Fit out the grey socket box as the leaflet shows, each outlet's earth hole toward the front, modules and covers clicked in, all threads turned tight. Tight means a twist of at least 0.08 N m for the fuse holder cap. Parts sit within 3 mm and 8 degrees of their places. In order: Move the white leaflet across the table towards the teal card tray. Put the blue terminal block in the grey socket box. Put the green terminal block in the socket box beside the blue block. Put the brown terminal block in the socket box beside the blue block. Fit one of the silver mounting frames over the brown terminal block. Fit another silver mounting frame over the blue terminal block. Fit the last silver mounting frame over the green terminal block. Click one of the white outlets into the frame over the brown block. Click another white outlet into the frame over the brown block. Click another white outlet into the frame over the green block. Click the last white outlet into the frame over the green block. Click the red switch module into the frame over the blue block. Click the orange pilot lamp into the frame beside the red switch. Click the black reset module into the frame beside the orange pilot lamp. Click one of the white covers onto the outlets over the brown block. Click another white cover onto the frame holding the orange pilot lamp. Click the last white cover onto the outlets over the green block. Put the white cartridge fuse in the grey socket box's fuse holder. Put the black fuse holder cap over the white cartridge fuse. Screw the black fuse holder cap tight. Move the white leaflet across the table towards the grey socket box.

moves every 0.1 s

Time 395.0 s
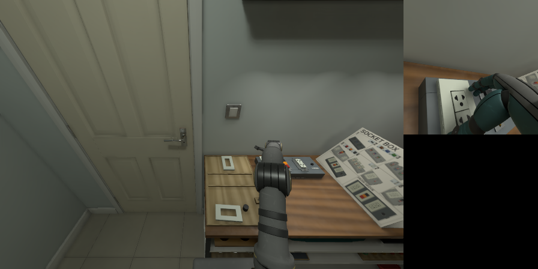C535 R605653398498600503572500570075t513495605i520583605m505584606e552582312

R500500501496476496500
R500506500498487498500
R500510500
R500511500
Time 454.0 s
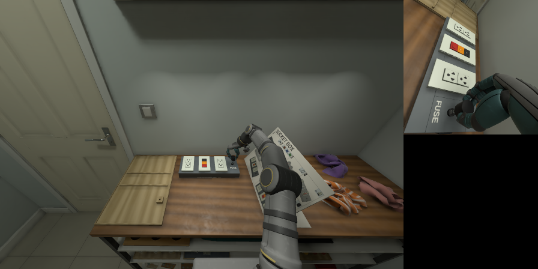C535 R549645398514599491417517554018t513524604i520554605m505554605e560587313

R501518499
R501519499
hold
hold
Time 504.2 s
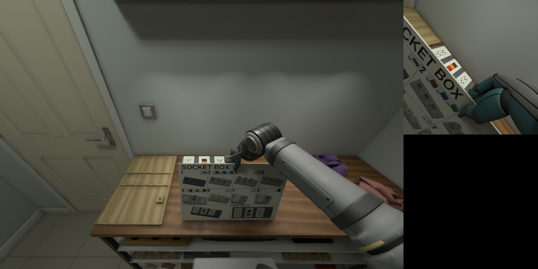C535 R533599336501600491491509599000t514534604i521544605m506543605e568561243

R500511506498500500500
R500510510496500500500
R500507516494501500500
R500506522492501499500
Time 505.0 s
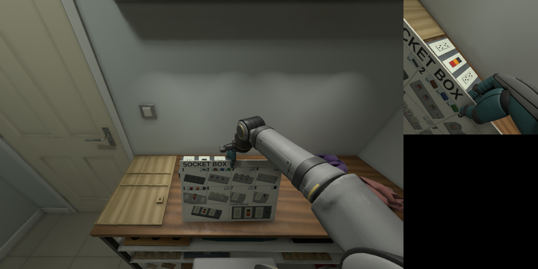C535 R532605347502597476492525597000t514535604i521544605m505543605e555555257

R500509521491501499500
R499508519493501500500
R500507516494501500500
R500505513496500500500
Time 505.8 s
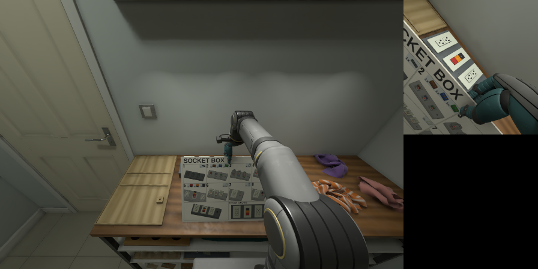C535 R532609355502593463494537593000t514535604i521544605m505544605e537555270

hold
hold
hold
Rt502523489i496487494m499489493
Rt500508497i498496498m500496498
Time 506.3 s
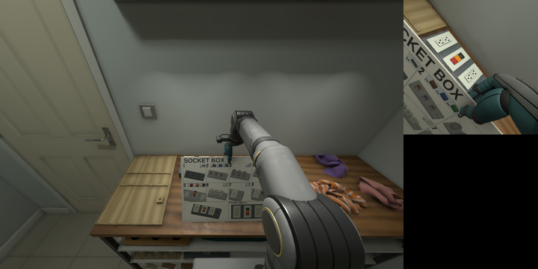C535 R532609355502593463494537593000t514534604i522544605m505544605e537555270

R500498500t500499500i499501500m501500500
Ri499502500m501502500
R501498500t500499500i500502500m500502500
R501498500t500498500i500502500m500502500
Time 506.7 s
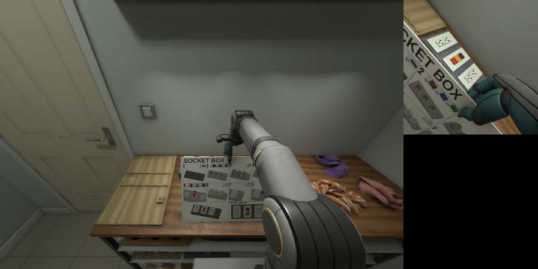C535 R532608355502593463494537593001t514532604i522547605m506546606e537555270

R501498501t500494500i499505500m500506500
R501497503t499489500i499512500m500513499
R500493506t499485500i499518499m499519498
R500487508t499484500i498520498m499517499
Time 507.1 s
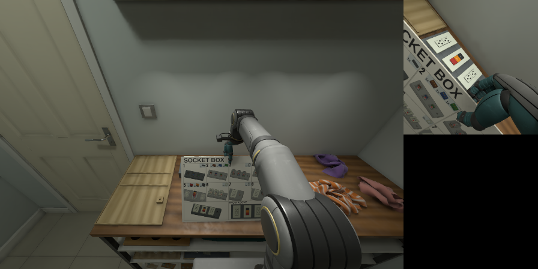C535 R532607356502593463494537593023t513523604i521558605m505558605e536555271

R500480511501500500500i499511500m500510500
R501474513502500500500i500503501m500503501e486505512
R501469513505500500500
R501466511509500500500
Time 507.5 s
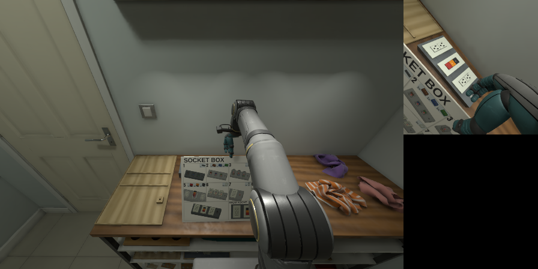C535 R532600360502594465494535593044t512512604i520569605m505568605e532556275

R501465503511500501500i500499500
R501467495512500501500
R501471487512500501500
R501476482511500501500
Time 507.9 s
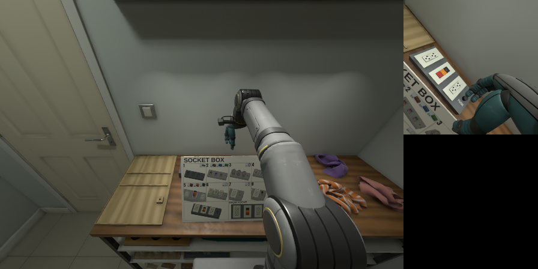C535 R532588360501598478494522597044t512511604i520568605m505568605e539555269

R501481480510500501500
R501485481508500501500
R500489485506500500500
R500493489504500500500
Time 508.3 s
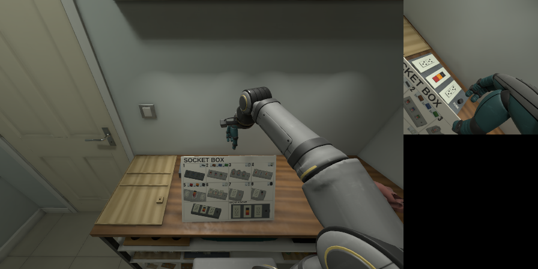C535 R532583354500599489493511599044t512511604i520568605m505568605e554555260

hold
hold
hold
hold
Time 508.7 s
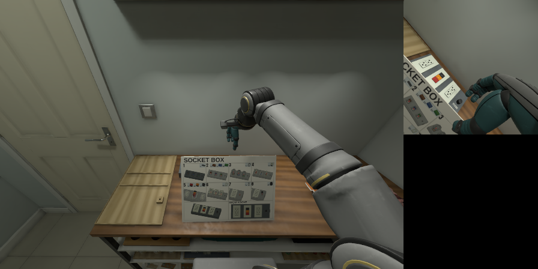C535 R532582352501600491493509599044t512511604i520568605m505568605e556555259

hold
hold
hold
hold
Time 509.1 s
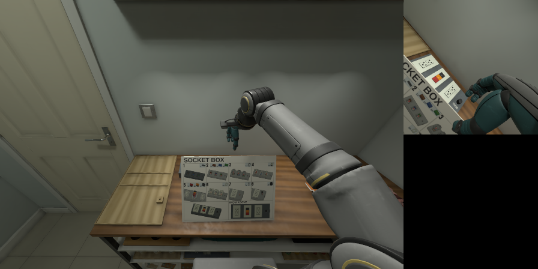C535 R532582352501600490493510599044t512511604i520568605m505568605e556555259

hold
hold
hold
hold
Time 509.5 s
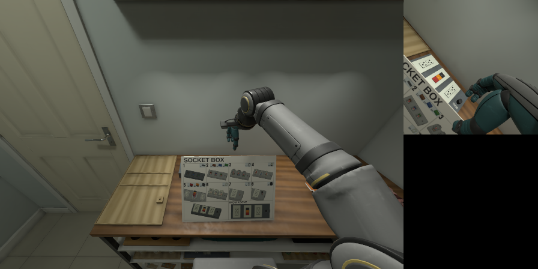C535 R532582352501600490493510599044t512511604i520568605m505568605e556555259

done
